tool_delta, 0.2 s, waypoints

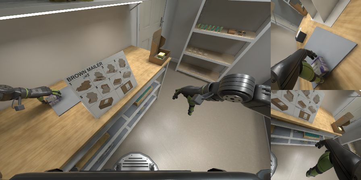R 237 388 252, 3 100 -7, -34 8 94, 91, tips 15 -6 124, 24 100 126, 6 99 125, -10 40 66, -21 40 59. L -595 524 383, -20 96 21, -72 0 -70, 77, tips 15 -3 126, 24 -95 126, 6 -94 126, -10 -40 65, -21 -39 59. Base. Head 0 48. Camera 1423, 0 74 67, 100 0 0

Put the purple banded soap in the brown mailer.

R500500500500500500499t500500500i500500500m500500500r500500500l500500500 L504500512500500500497t500496500i500502500m500503500r500500499l500500499 B500500500
